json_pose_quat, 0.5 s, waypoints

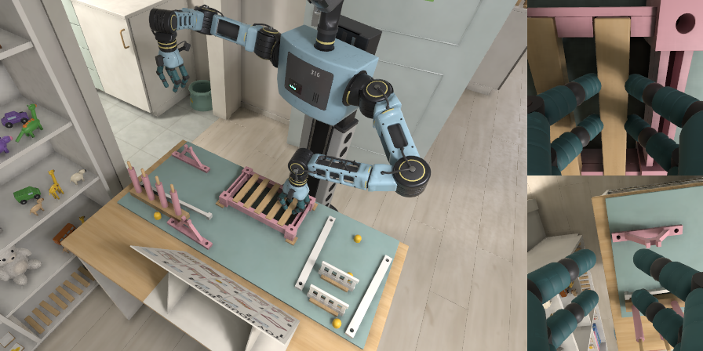R 423 -354 318, 1 0 -100, -15 99 0, 27, tips 19 -22 131, 19 21 131, -19 21 131, -19 -22 131. L 343 187 53, 1 0 -100, -24 97 0, 15, tips 19 14 129, 19 -17 131, -19 -17 130, -19 15 130. Base. Camera 927 570 961, -50 -45 -74, -71 70 5
{"right": {"position": [0.423, -0.354, 0.318], "rotation": [0.003, -0.075, 0.997, 0.001], "gripper": 0.027, "thumb": [0.019, -0.022, 0.131], "index": [0.019, 0.021, 0.131], "middle": [-0.019, 0.021, 0.131], "ring": [-0.019, -0.022, 0.131]}, "left": {"position": [0.343, 0.187, 0.053], "rotation": [0.005, -0.122, 0.992, 0.000], "gripper": 0.015, "thumb": [0.019, 0.014, 0.129], "index": [0.019, -0.017, 0.131], "middle": [-0.019, -0.017, 0.130], "ring": [-0.019, 0.015, 0.130]}, "base": [0.000, 0.000, 0.000]}

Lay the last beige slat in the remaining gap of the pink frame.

{"right": {"thumb": [0.019, -0.021, 0.130], "ring": [-0.019, -0.022, 0.130]}, "left": {"position": [0.342, 0.187, 0.053], "rotation": [0.005, -0.122, 0.993, 0.000], "gripper": 0.022, "thumb": [0.019, 0.017, 0.129], "index": [0.019, -0.020, 0.131], "middle": [-0.019, -0.019, 0.131], "ring": [-0.019, 0.018, 0.130]}}
